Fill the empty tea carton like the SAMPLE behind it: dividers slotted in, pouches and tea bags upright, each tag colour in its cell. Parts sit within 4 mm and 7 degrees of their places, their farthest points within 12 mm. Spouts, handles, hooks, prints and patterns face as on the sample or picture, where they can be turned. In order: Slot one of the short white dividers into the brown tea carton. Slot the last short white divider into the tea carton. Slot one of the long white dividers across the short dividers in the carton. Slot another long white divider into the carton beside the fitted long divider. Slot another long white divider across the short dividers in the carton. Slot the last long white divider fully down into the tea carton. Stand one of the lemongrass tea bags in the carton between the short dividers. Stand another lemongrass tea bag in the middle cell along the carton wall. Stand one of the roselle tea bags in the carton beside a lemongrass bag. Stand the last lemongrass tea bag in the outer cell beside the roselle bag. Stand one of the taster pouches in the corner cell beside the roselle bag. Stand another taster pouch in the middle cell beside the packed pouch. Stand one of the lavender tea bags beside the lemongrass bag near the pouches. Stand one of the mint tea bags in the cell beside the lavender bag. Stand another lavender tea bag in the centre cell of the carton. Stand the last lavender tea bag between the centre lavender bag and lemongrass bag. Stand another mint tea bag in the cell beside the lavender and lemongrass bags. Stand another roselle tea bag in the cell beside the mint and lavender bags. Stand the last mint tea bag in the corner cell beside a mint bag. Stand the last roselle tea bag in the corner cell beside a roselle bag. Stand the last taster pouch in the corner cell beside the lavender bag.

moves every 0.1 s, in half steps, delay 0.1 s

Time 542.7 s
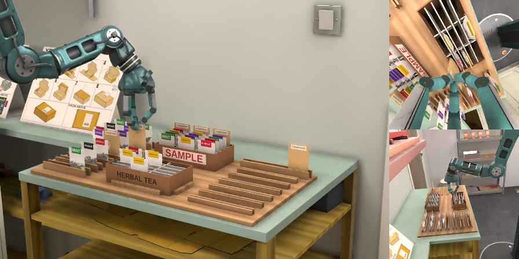C516 R461623677500600498400500505000t500493651i509505652m494503652e392573638

R502544501
R502542501
R500534500
R500520500t500505497i491495495m508496495
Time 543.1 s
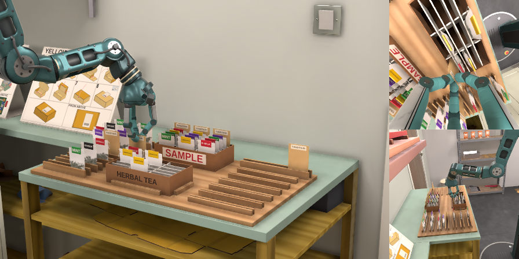C516 R461632678500600498400500505000t500493651i509505652m494503652e392573638

R500508500t500498500i498499499m500500499
R500502500t500494501i503502500m494503500
Rt500493502i503502501m494504501
Rt500494501i503502500m494504501
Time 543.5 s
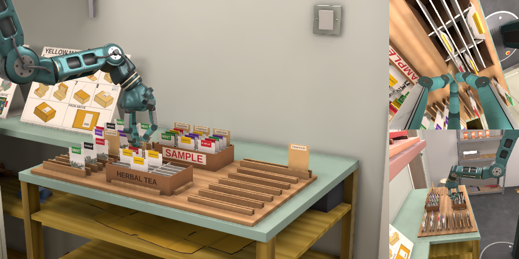C516 R461634678500600498400500505006t500489652i511506652m491505651e392573638

Rt500498500i501501500m497502501
hold
R500498500
R499484502m501500500
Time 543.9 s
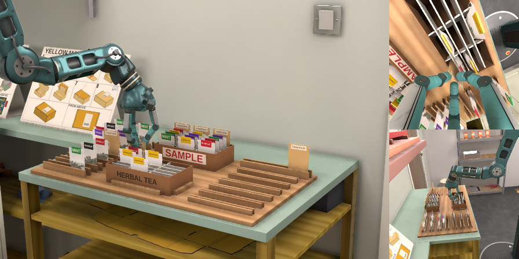C516 R461634678500600498400500505013t500485652i513507652m487507652e392573638

R497466505t500497500i503502500m497501500
R483450523
R470440543503498499500t500497500
R461436558
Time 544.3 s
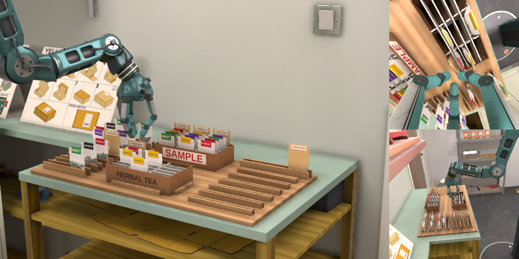C516 R458624682500600499400501504018t500482652i515509652m485509652e391572639

R455434564500496500500
R454434566
R454434566501498503500
R454434566502498501500
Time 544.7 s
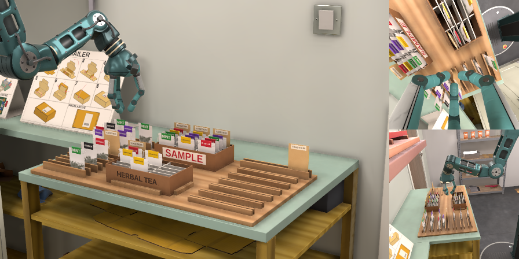C516 R448610696501600499400501502019t500482652i516509652m484509653e392571647

R455436564502496501500
R464448553
R473460540
R485478524
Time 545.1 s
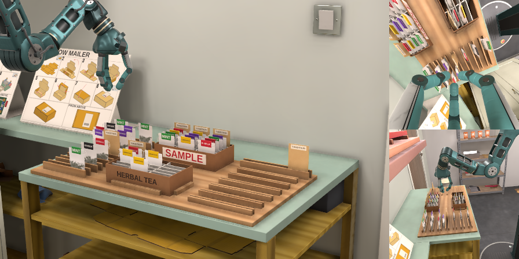C516 R439598708501600500400501501019t500482652i516509652m484509653e393568656

R495490509
R499498502
hold
hold
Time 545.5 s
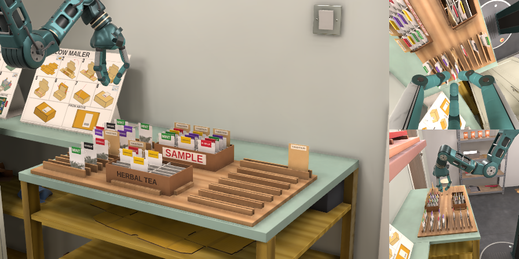C516 R439597709500600500400500501019t500482652i516509652m484509653e393567657

R500504500
R500514500e500514500
R500528500e500532500
R501542498e500544500
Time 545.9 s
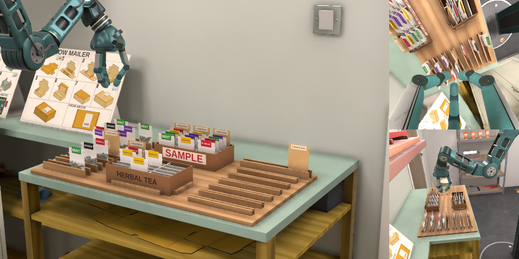C516 R439600709500600500400500501019t500482652i516509652m484509653e393570657

R502552501e499546497
R500554500e497546496
R500548500e497544496
R500542500e498542499
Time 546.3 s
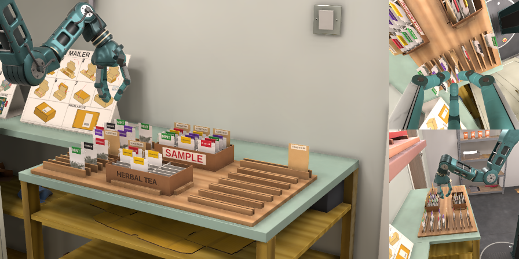C516 R439611709500600500400500501019t500482652i516509652m484509653e392580656

R500538500e500540500
R500538500e500540500
R500538500e500540500
R500538500e500540500
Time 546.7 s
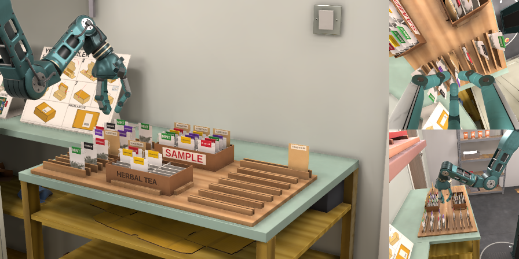C516 R439620709500600500400500501019t500482652i516509652m484509653e392589656

R500532500e501540503
R500520500e503532504
hold
hold
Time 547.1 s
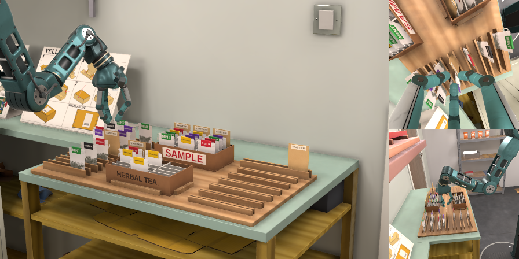C516 R439625709500600500400500501019t500482652i516509652m484509653e393595657

hold
hold
hold
R500514500500498500500
R500528500
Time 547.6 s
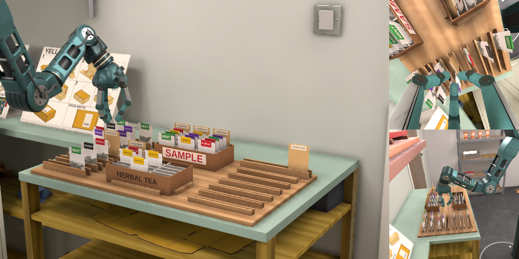C516 R439625709500600500400500501019t500482652i516509652m484509653e393595656

R500538500500498500500
R500542500t500502500i498499500m503499500
R500536500t500504500i496498500m504497500
R500524500t500504500
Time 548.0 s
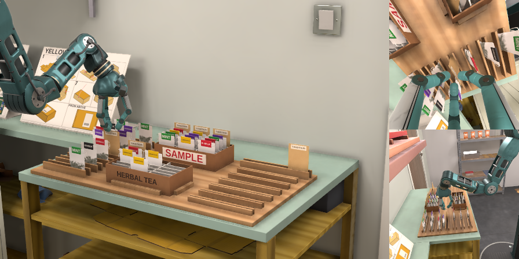C516 R439633709500600499400500499017t500483652i515509652m485508653e391596654

R500512500t500504500i496498500m505497500
Rt500504500i496498500m505497500
Rt500504500i496498500m505497500
Rt500504500i496498500m505497499
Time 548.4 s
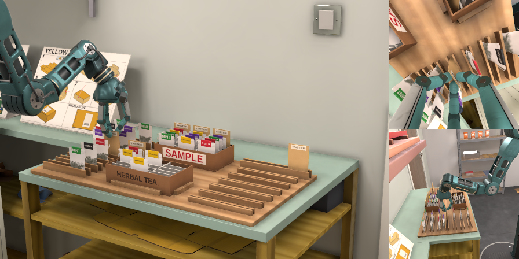C516 R439635709500600500400500499007t500488652i511506653m491505653e391597654

Rt500504500i500500499m501500499
Rt500505500i500500499
Rt500505500
Rt500503498i493496497m506496497
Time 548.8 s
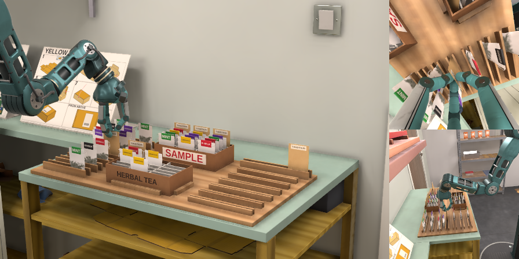C516 R439635709500600500400500499004t500492653i511507653m492505653e391597654

R500498500t500505496i487493494m512493494
R500482500t500509494i483491491m516491491
R500464500i485492491
R500446500
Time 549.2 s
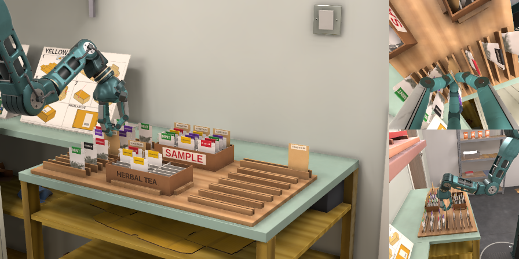C516 R439633709500600500400500499000t500493652i509505652m494504652e392596654

R500434500
R500430500i486492492
R502428501
R503428499
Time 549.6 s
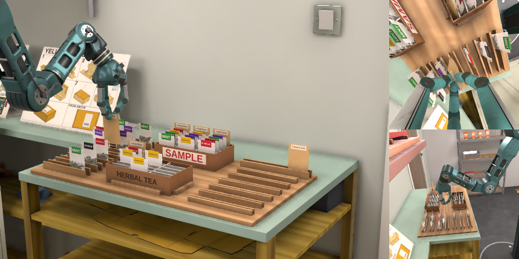C516 R439619709500600500400500499000t500493652i509505652m494503652e394593660

R505432496
R519450478
R538470457497502501500
R556486435
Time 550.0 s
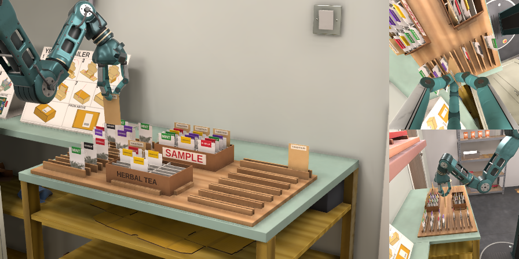C516 R442606706500600500400500499000t500493652i509505652m494503652e399591662

R569496424497504501500
R572500419496504500500
R572500419496504500500
R572500419496504500500
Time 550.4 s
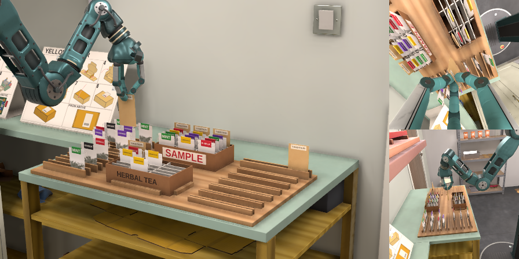C516 R456605690500600497400500502000t500493652i509505652m494503652e406591655

R571500421496504500500
R567504425
R559510434498502499500
R538530457498502499500
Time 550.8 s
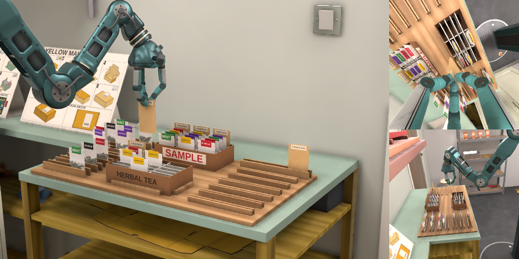C516 R471605673499600495400499504000t500493652i509505652m494503652e413591648

R519552478498502499500
R506562494
R500556500
R499538502
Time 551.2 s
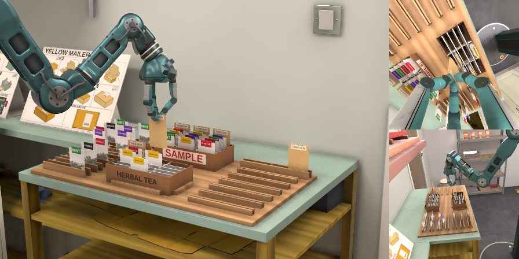C516 R475616668499600494400499505000t500493652i509505652m494503652e409594644

R500518500
hold
hold
hold
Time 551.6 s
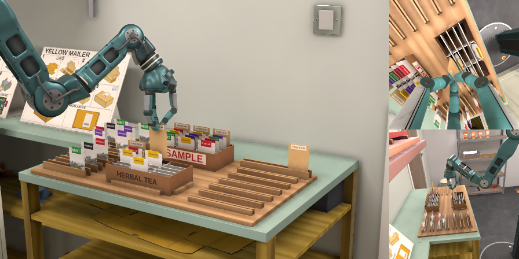C516 R475620668499600494400500505000t500493652i509505652m494503652e408594644

R498506499504500500500
R498512499506500501500
R499520497
R500528500502500501500
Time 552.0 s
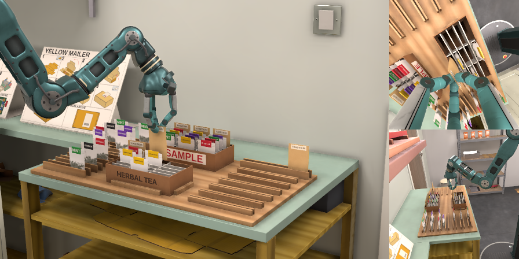C516 R475622668499600497400499505000t500493652i509505652m494503652e407595642

R500538500502500501500
R500542500
R500540500
R500534500t500507496i489494494m510494494
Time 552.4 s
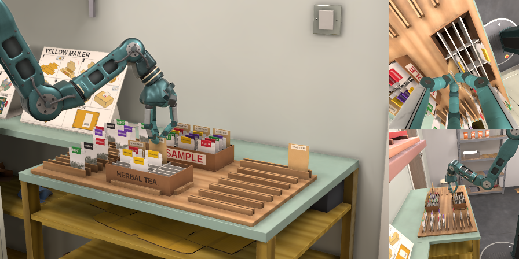C516 R475631668498600498400498506000t500493652i509505652m494503652e405596641

R500520500t500502499i496498498m504498498
R500508500t500499500i501500500m499500500
Rt500499500m499501500
R499502502t500498500i501501500m498501500
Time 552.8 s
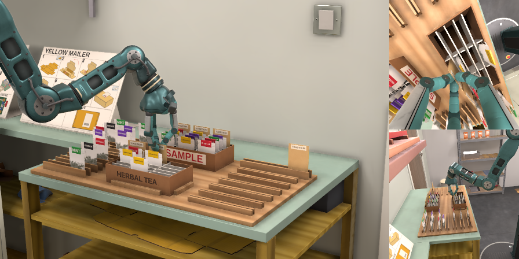C516 R475634668498600498400499505003t500491652i511506653m493504653e404597640

Rt500498499i501501499
R500500500t500496499i503502499m497502499
Rt500497500
Ri501501500m497502500
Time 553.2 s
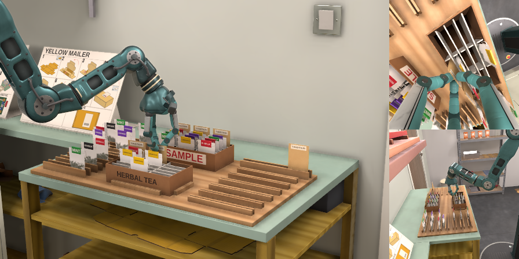C516 R475634668498600498400499505009t500488651i513508652m490506652e404597640

Rt500499501i499500501
Rt500499501
R500496500i499499500
R500484500t500499500
R497470505t500497500i501501500m497502501
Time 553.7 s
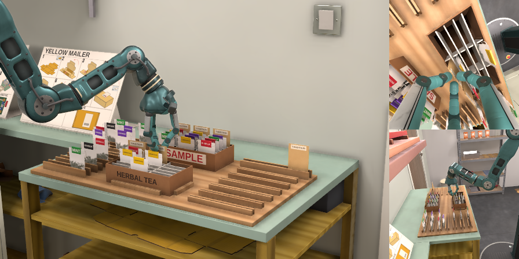C516 R475633668498600498400499505011t500486653i513507653m488507652e404597640

R491464525t500495500i503502500m496502501
R482466545500502500500t500496500m496502500
R470480570
R464492590501502498500
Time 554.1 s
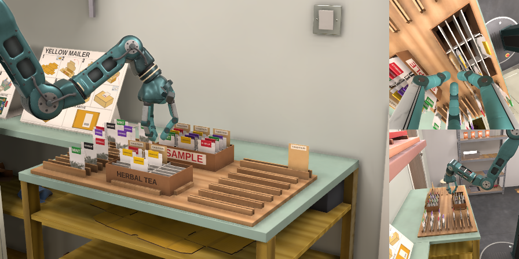C516 R473626675499600498400499506018t500482653i515509653m485509652e405595645

R460498597501504498500
R460500597
R461500595502502501500
R461502595502502501500
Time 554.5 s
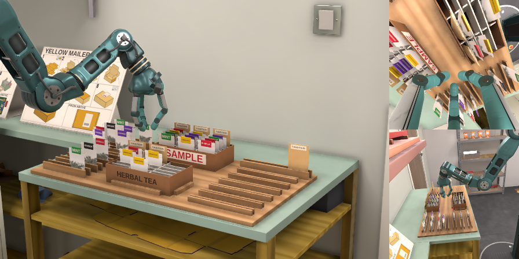C516 R464626696500600498400500508020t500482653i515509653m484509652e404592656

R461500595503504499500
R461500595
R459500594500502500500
R461500591500502500500
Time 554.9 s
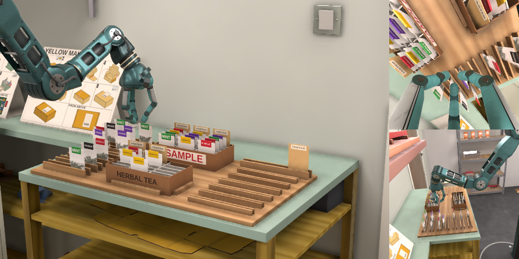C516 R455626717500600499401500510020t500481653i515509653m484509652e403586668

R469498577503502499500
R477500558503502499500
R487500532
R495500513
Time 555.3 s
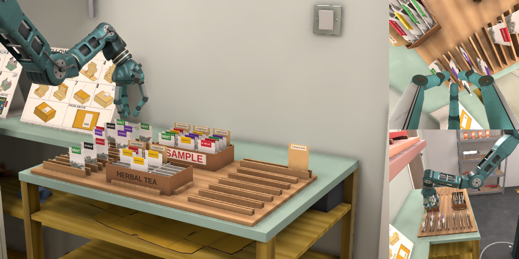C516 R449626732500600500401500512020t500482653i515509653m484509652e402580677

hold
hold
hold
hold
R500512500500498500500
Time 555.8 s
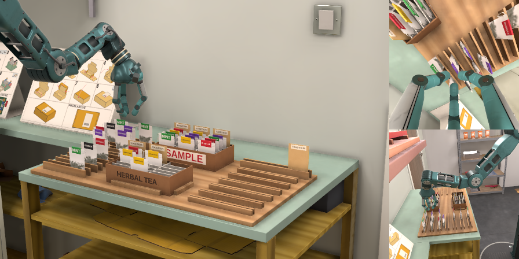C516 R449626733500600500401500512020t500481653i515509653m484509652e402580677

R501528498500496500500
R499542497500496500500
R500546500500496500500t500503500i497498500m502499500
R500538500t500505500i495497500m504498500
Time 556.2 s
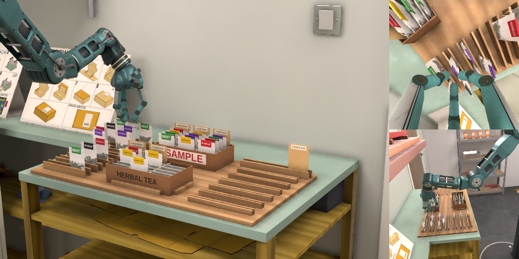C516 R449633733500600500400500510019t500482653i515509653m484509652e401581676

R500526500t500505500
R500512500t500505500i495497500m504498500
Rt500505500i495497500m504498500
R500500500t500505500i495497500m504498500
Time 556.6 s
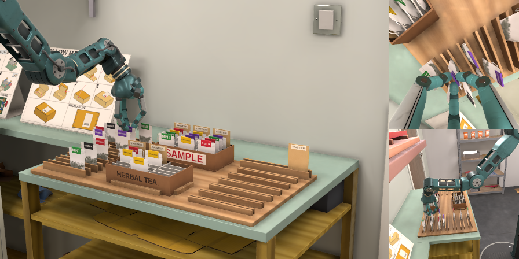C516 R449637733500600500400500509009t500488653i510506653m488507652e401581675

Rt500500499i499500499m505497500
Rt500499499
Rm506497499
Rt500502499i495497498m503498498
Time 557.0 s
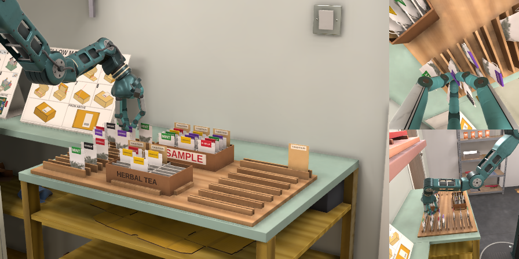C516 R449637733500600500400500509006t500488652i511506653m492505653e401581675

Rt500506498i490494496m506496496
R500496500t500509496i486492493m509495493
R500482500t500509496i486492492m510494493
R500464500
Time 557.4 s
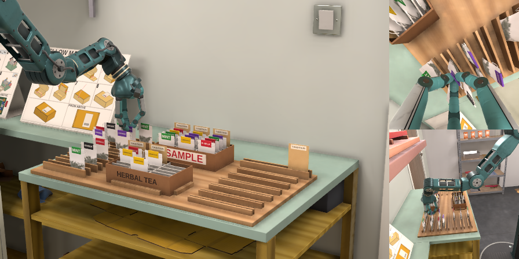C516 R449637733500600500400500509001t500491651i509505653m494504652e401581675

R500446500
R500432500t500506497
R500428500
R501428498
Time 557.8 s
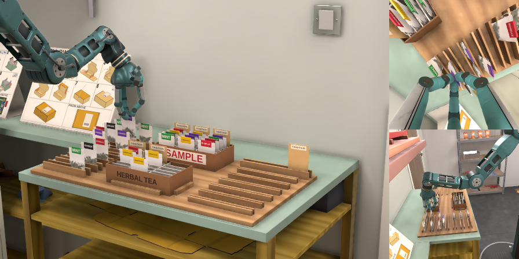C516 R449624733500600500400500509000t500492651i509505653m494504651e402580677

R503432495
R509438484499500502500
R521460457
R535482428
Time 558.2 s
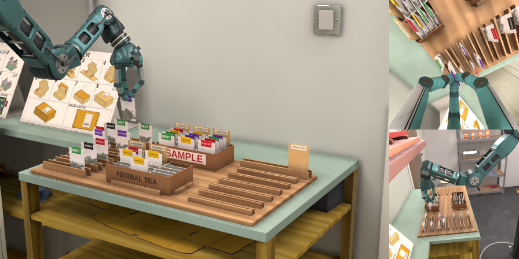C516 R450610730500600500400500509000t500492651i509505653m494504651e404579677

R543496410497498501500
R547500403
R548502401497500501500
R547502403496500500500
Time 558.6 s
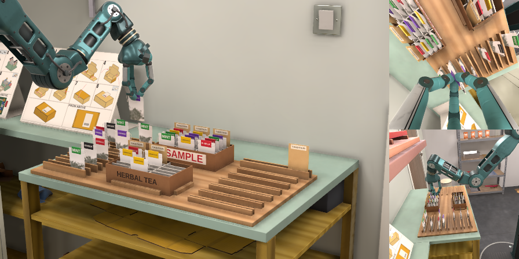C516 R460609710500600499400500508000t500492651i509505653m494504651e408585665

R547500403
R547500403497498501500
R548500401
R548500401497500501500
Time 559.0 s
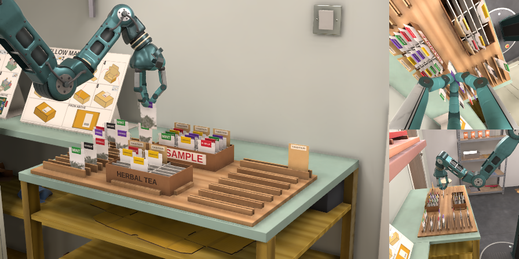C516 R470609689499600497400499507000t500492651i509505653m494504651e412589655

R547500403496500500500
R547500403
R544502403
R543504410498500499500
